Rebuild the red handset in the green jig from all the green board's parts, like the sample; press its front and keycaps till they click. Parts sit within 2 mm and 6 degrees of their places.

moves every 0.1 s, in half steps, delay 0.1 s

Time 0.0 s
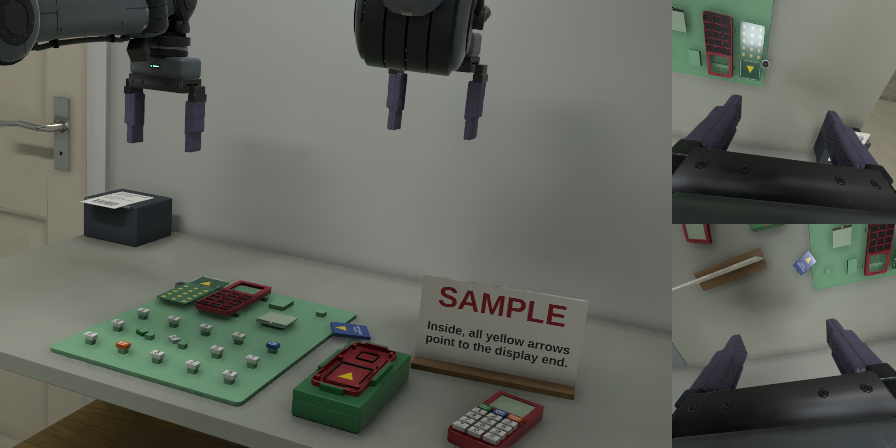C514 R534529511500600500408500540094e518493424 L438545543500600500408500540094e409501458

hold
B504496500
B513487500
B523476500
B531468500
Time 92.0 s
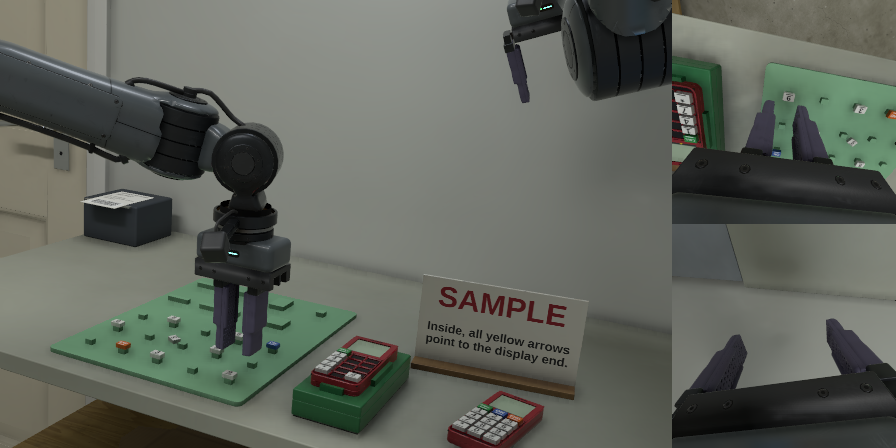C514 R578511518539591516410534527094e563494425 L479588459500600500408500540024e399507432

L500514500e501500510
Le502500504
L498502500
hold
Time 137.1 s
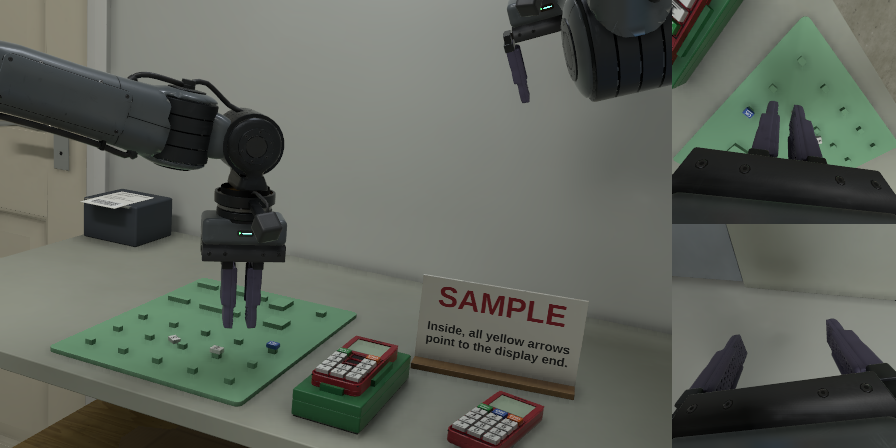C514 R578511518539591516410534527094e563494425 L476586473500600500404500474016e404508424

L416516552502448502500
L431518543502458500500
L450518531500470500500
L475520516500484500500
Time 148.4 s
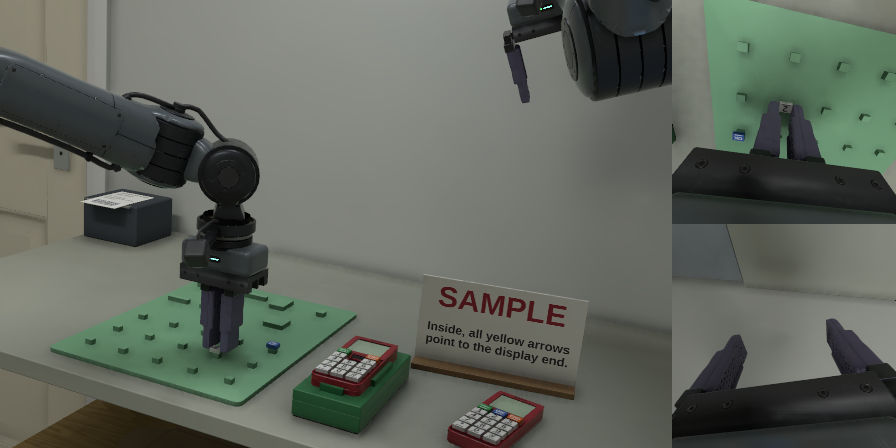C514 R578511518539591516410534527094e563494425 L472595476500600500408500540014e402508433

L523470490
L545470481
L568470471
L581472463
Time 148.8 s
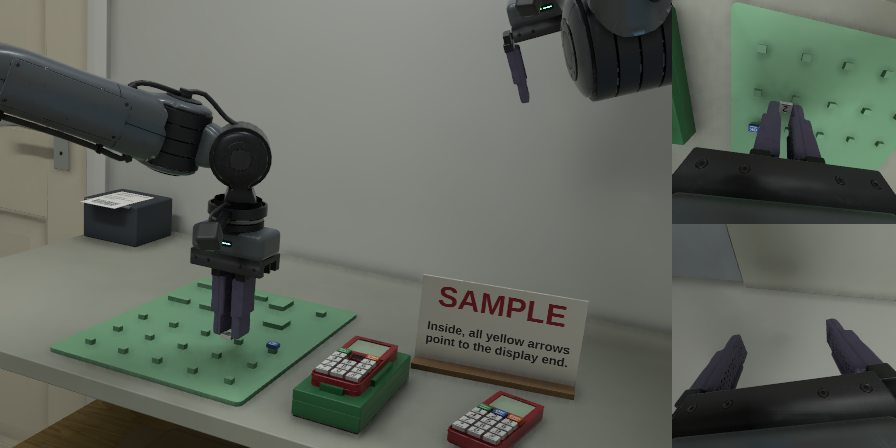C514 R578511518539591516410534527094e563494425 L477589474500600500408500540014e404508431

L589474460
L591478460
L593482460
L589488460
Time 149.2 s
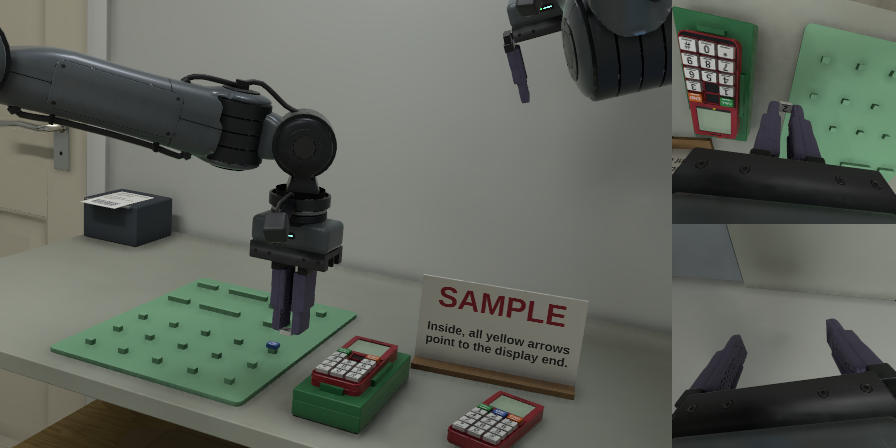C514 R578511518539591516410534527094e563494425 L496583466500600500408500540014e415510434

L572494467
L552500475
L527512488
L508522497
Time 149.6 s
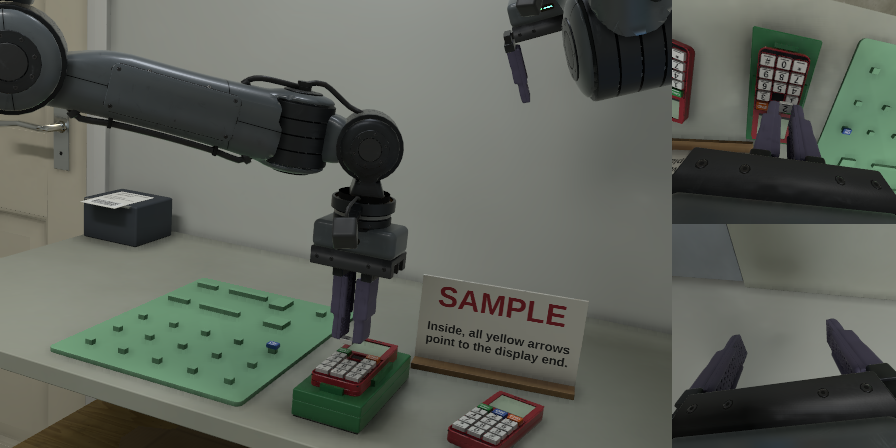C514 R578511518539591516410534527094e563494425 L512582458500600500408499540014e427510437

L500516500
hold
hold
hold
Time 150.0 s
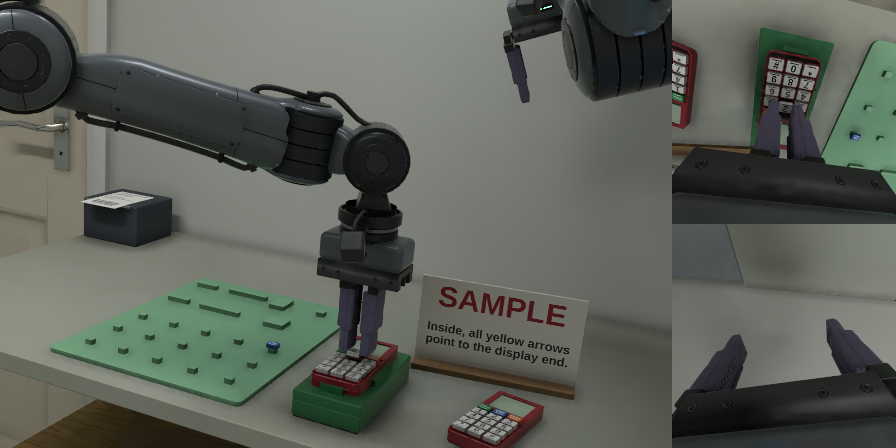C514 R578511518539591516410534527094e563494425 L514585458500600500408500540014e428510438

L500506500500502500500
L500510500
L500508500
L500504500500500500510
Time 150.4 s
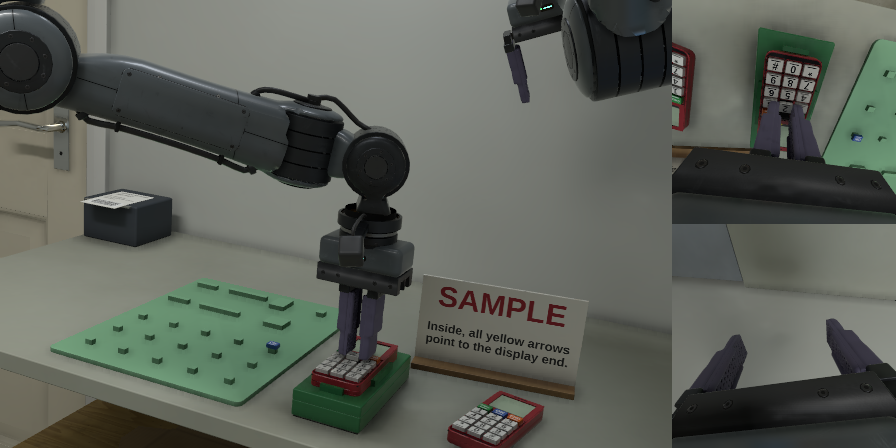C514 R578511518539591516410534527094e563494425 L513586458500600500409500540014e428510439

L500502500500500500505
hold
hold
hold
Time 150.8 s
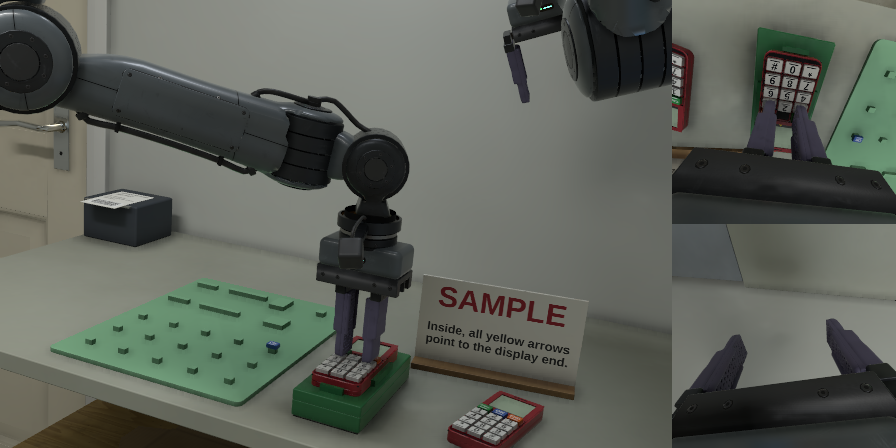C514 R578511518539591516410534527094e563494425 L513586458500600500409500540024e428510439

L500496500
L498492500
L488494505
L479500509
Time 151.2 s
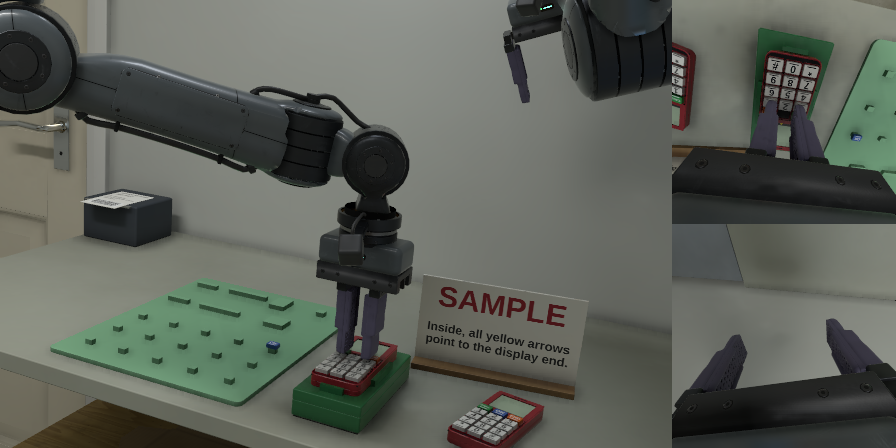C514 R578511518539591516410534527094e563494425 L513585458500600500409500540019e428510438

L483504507
L496506502
L500510500
L500512500
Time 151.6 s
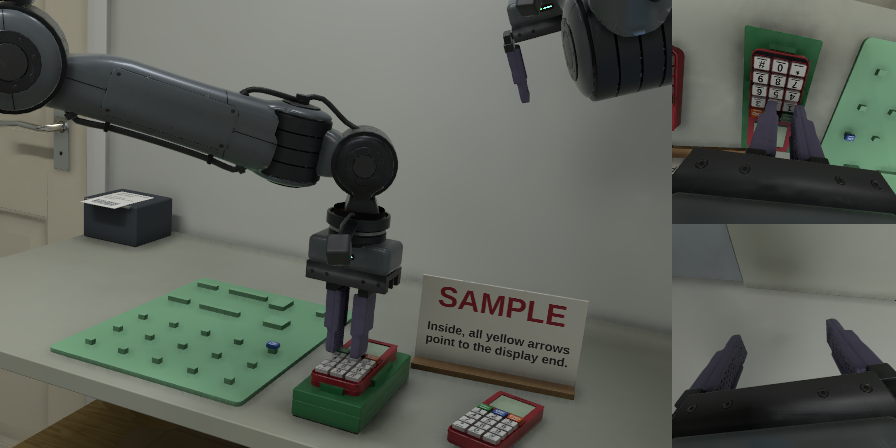C514 R578511518539591516410534527094e563494425 L511586459500600500409500540019e426510438

hold
L500510500
hold
hold
L500494500
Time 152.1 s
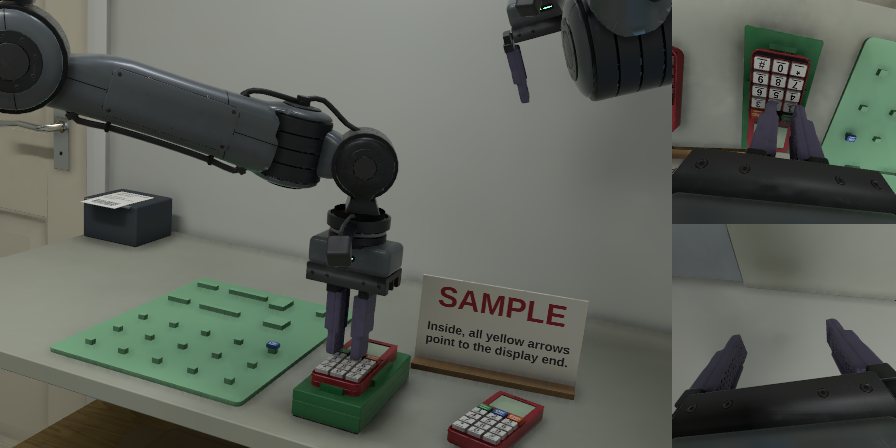C514 R578511518539591516410534527094e563494425 L511586459500600500409500541019e426510438

L496480504500498498505
L483480519
L465492538
L452502555
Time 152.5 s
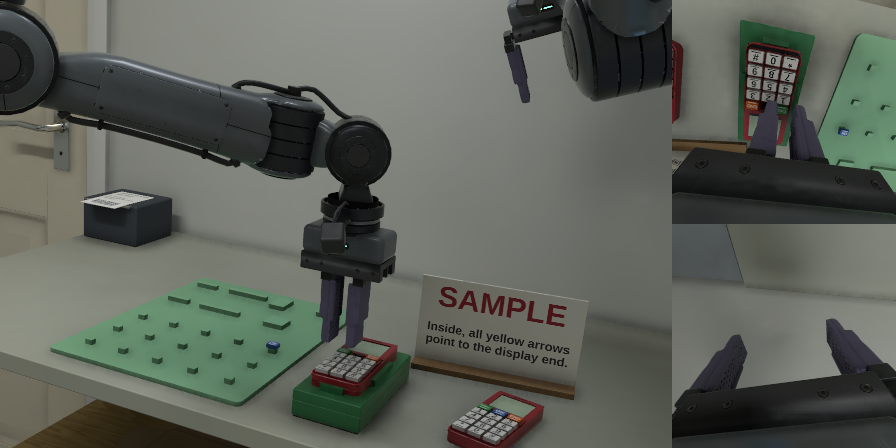C514 R578511518539591516410534527094e563494425 L508584462501600500408501540020e424510437

L441508566e474498506
L437512570e475498510
L441514568e480498507
L452518553e486498505
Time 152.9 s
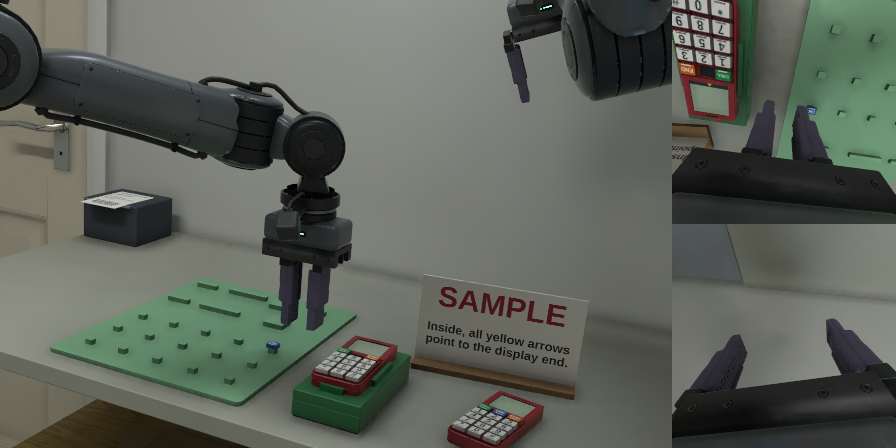C514 R578511518539591516410534527094e563494425 L495585477501600500408501540024e419510437

L465518538
L483520521
L494522506
L500516500
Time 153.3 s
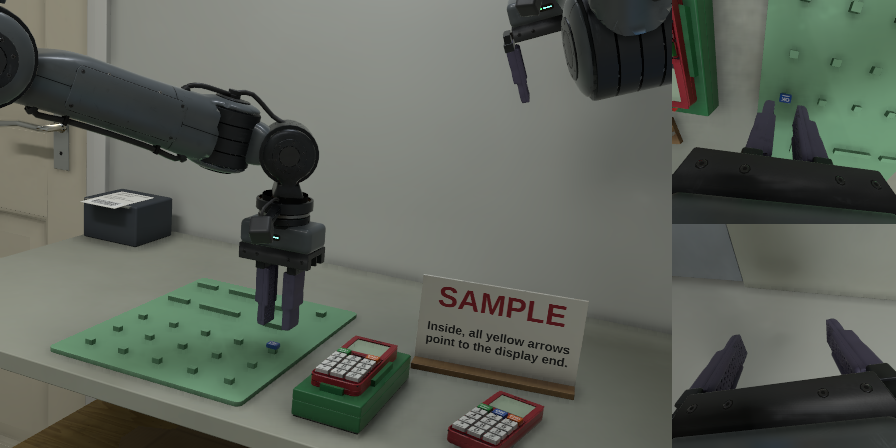C514 R578511518539591516410534527094e563494425 L489590483501600500408501540024e416509439

hold
hold
hold
L500512498
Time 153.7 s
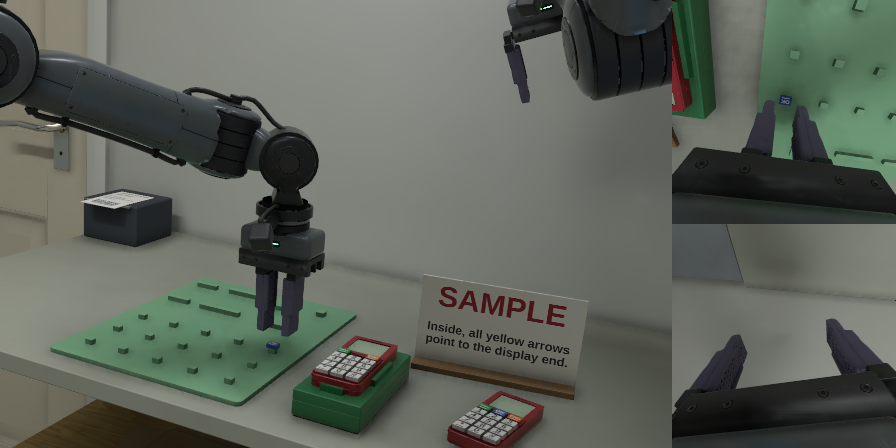C514 R578511518539591516410534527094e563494425 L489591483501600500408501540024e416509440

L500522498500502502500
L500520500
L500512500
L500506500
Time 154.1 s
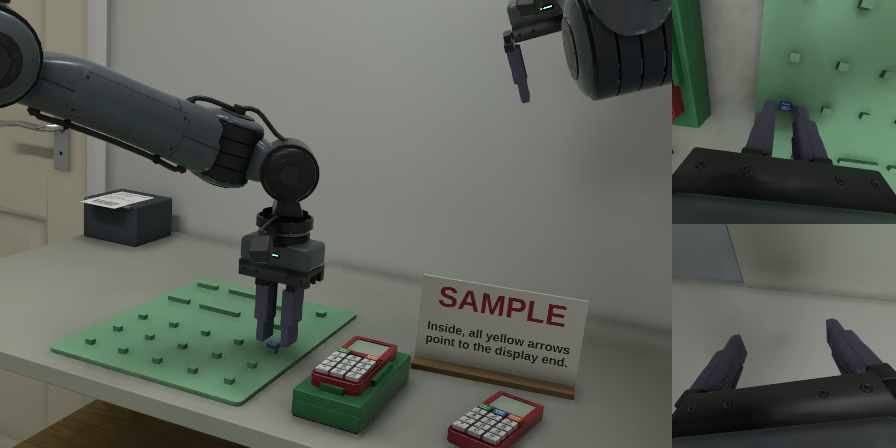C514 R578511518539591516410534527094e563494425 L489595483500600500409500541024e417509442

hold
hold
L500500500500500500485
hold
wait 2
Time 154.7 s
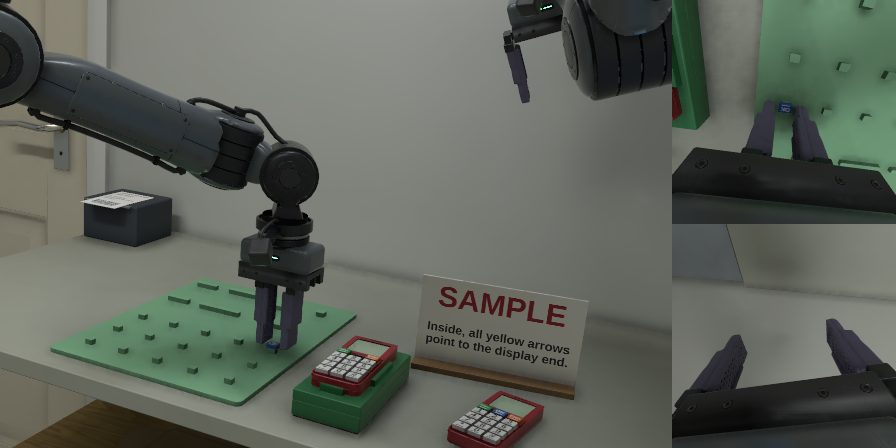C514 R578511518539591516410534527094e563494425 L489595483500600500409500541024e417509442

hold
hold
L500496500500500500494
L500486500
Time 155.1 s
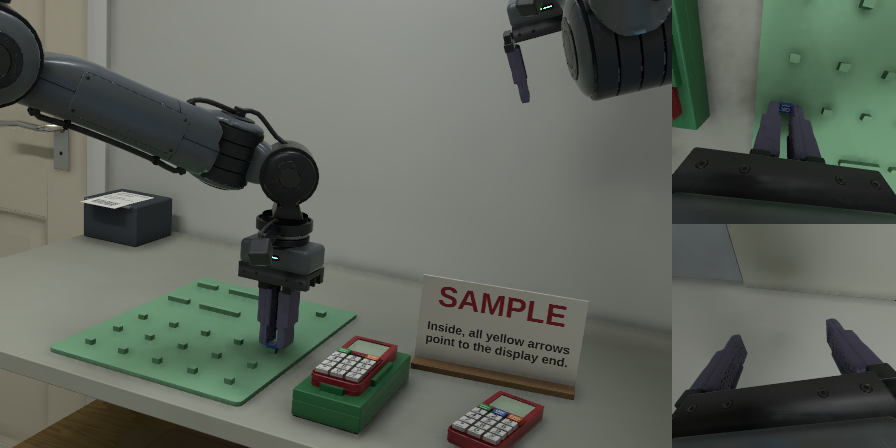C514 R578511518539591516410534527094e563494425 L489595483500600500409500541014e417509442

L504474498
L519468485
L536466468
L553464452500498500500
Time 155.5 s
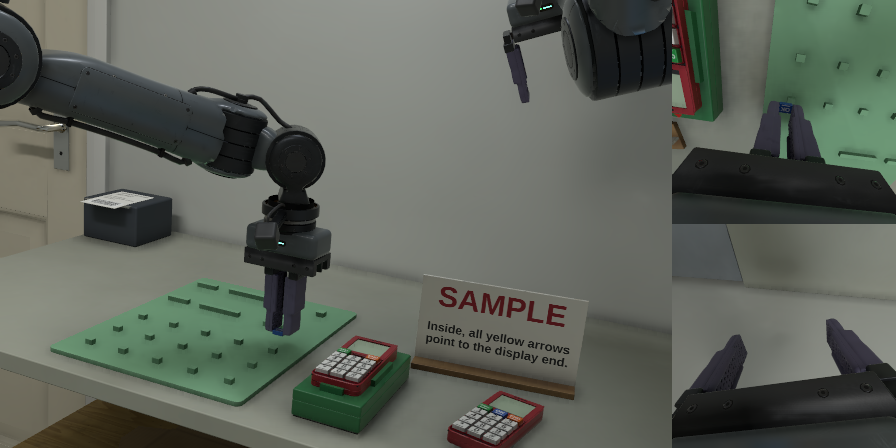C514 R578511518539591516410534527094e563494425 L492589481500600500409500541014e417509440

L568466442
L574472437
L574478437
L562488446
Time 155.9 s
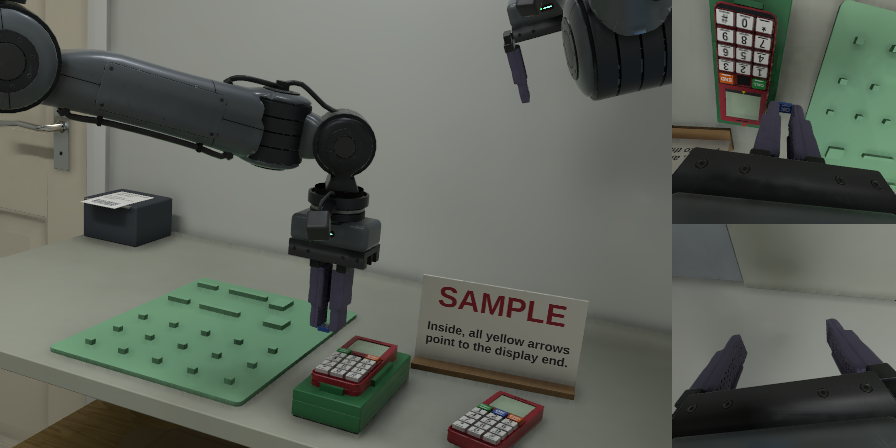C514 R578511518539591516410534527094e563494425 L507582468500600500408500540014e423510438

L545498461
L523512480
L506522494
L500516502
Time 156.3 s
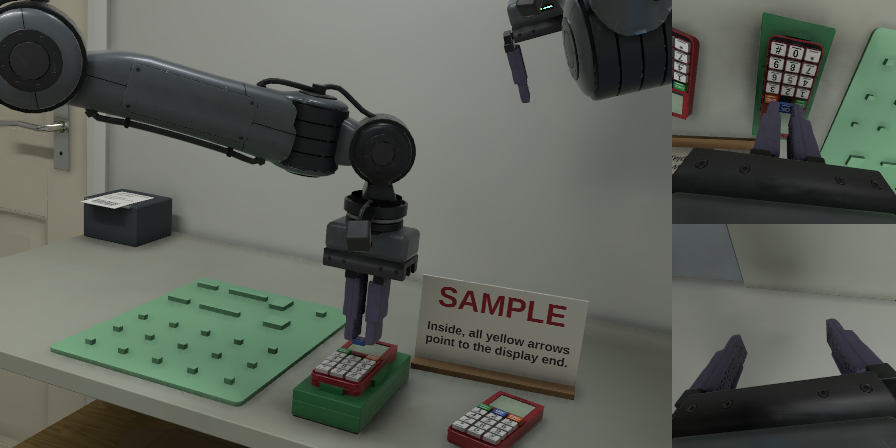C514 R578511518539591516410534527094e563494425 L515583461500600500408500540014e430509439

L498506500
hold
hold
L500504500
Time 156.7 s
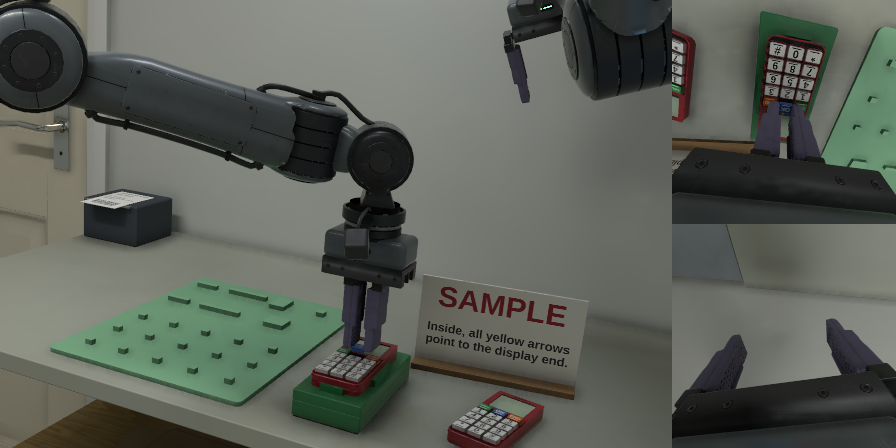C514 R578511518539591516410534527094e563494425 L515585461500600500408500540014e430509439

L500508500
L500508500
L500506500502500500510
L500502500502500500505
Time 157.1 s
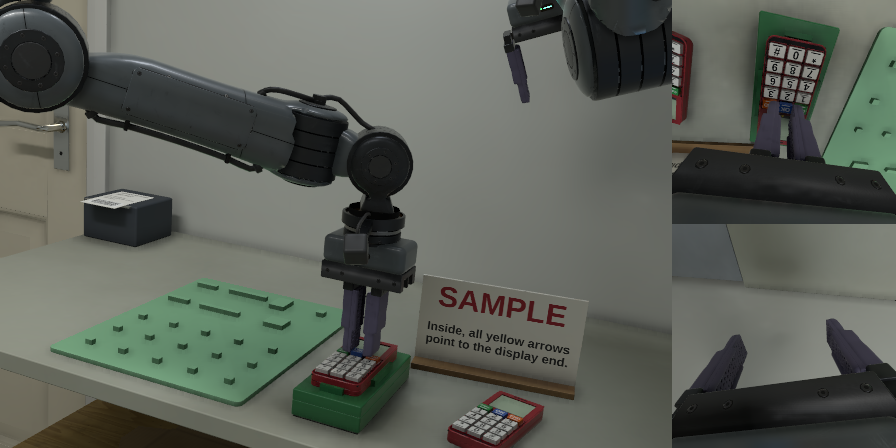C514 R578511518539591516410534527094e563494425 L515586461500600500408500540014e430509440

L500500500
hold
hold
L500496500
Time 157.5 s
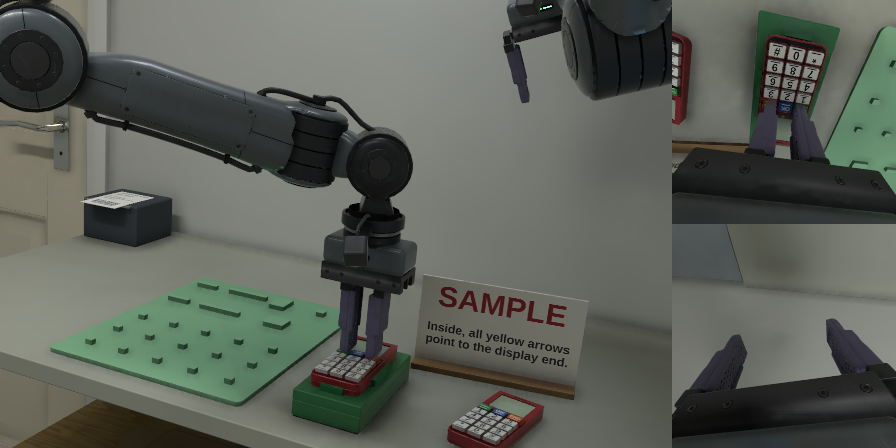C514 R578511518539591516410534527094e563494425 L515586461500600501408500540019e430509440

L498492502
L490496505
L481500509
L484502505
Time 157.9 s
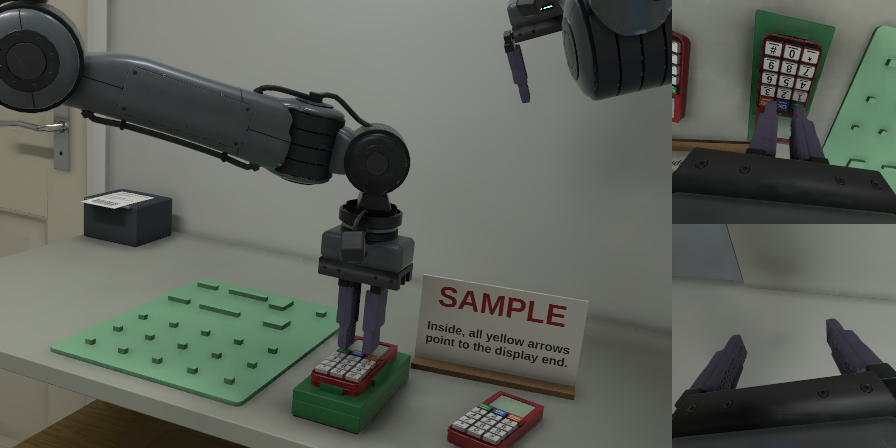C514 R578511518539591516410534527094e563494425 L513585462500600501408499540019e429509440

L494506500
L500510500
L500512502
hold
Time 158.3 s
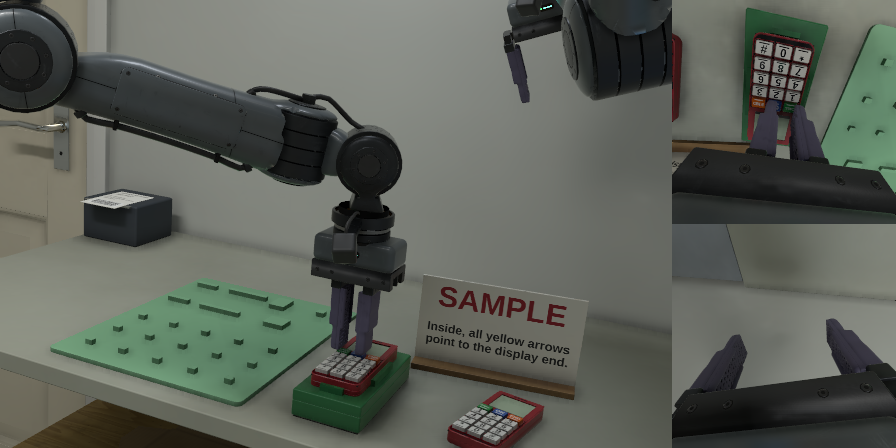C514 R578511518539591516410534527094e563494425 L512586462500600501408500540019e428509440

L500510500500498500500
hold
hold
L498490502
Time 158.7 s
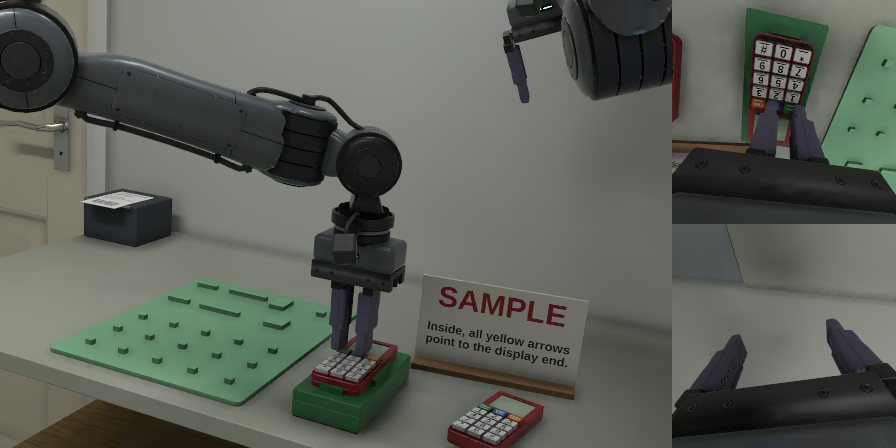C514 R578511518539591516410534527094e563494425 L512587462500600500408500540019e428509439

L498466500502500498540
L492432497505500488540
L482408495507500478540
L463404489510500473540
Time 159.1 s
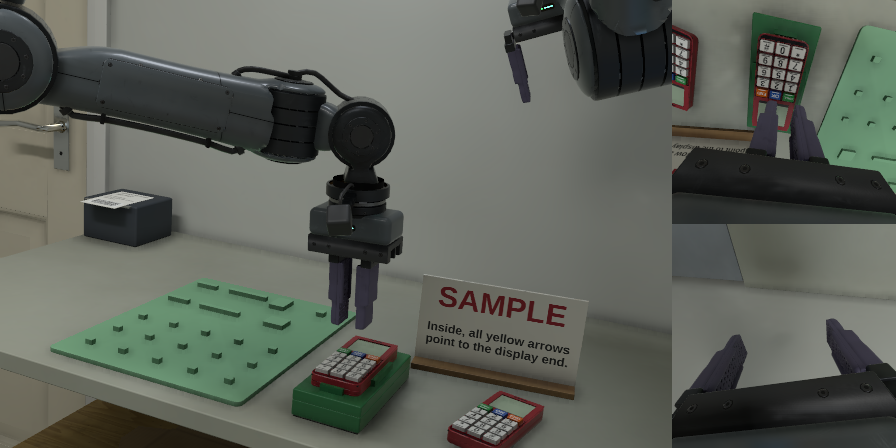C514 R578511518539591516410534527094e563494425 L511576462506600502408505540019e424510437

L453412485510500469537
L455434485510500469500e390480498
L465456488508500474500e404476526
L480478495505500484500e444482522
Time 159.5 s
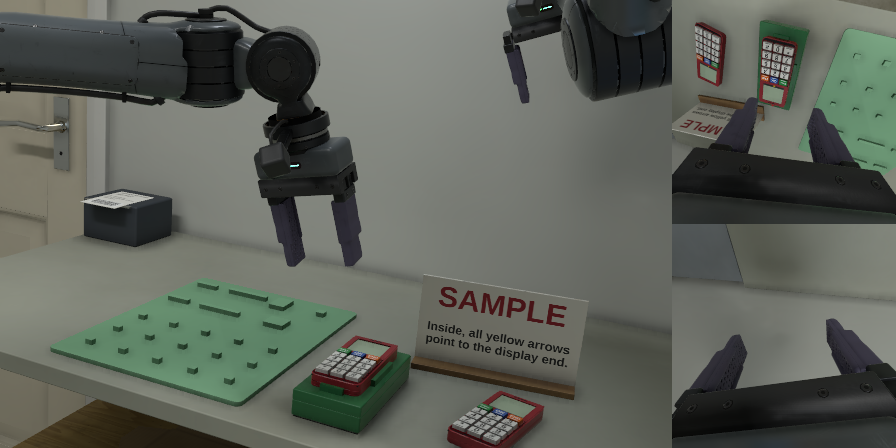C514 R578511518539591516410534527094e563494425 L501559459528595510412522541060e401507432

Le482494505
L502500498
hold
hold
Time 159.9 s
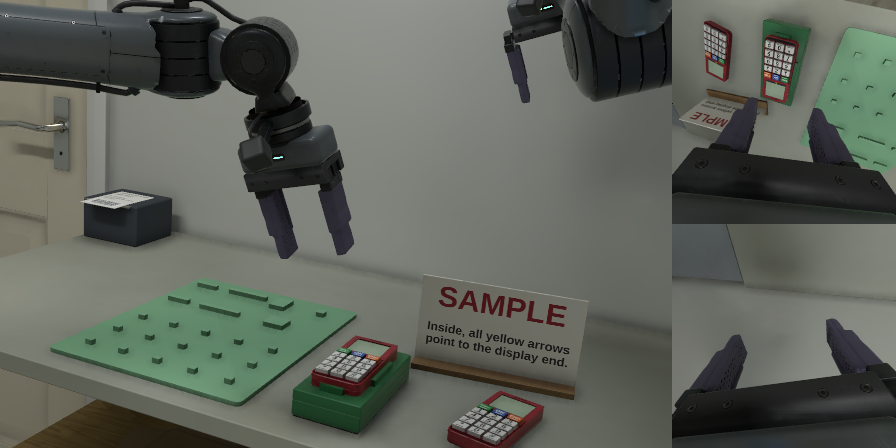C514 R578511518539591516410534527094e563494425 L500557458533594511413526541060e394505435

hold
hold
hold
hold
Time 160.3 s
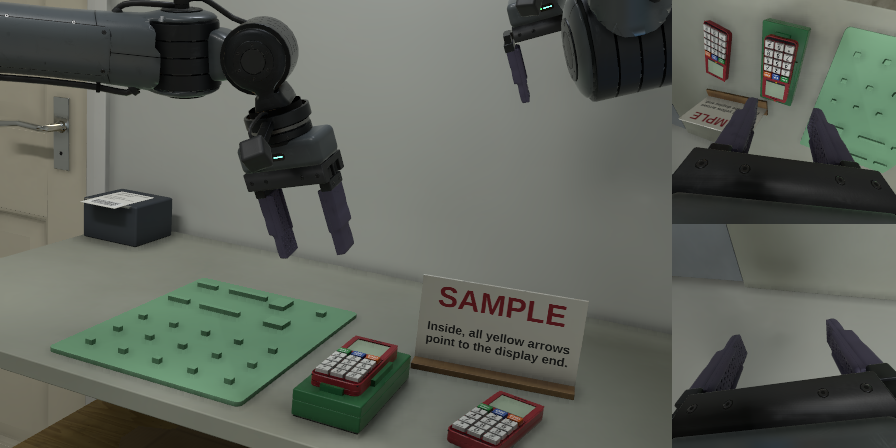C514 R578511518539591516410534527094e563494425 L500557458533594511413526541060e394505435

hold
hold
hold
hold
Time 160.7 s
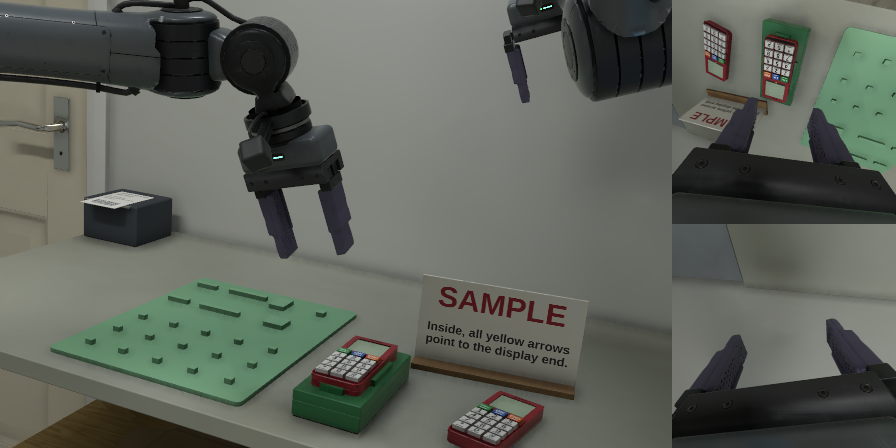C514 R578511518539591516410534527094e563494425 L500557458533594511413526541060e394505435

done
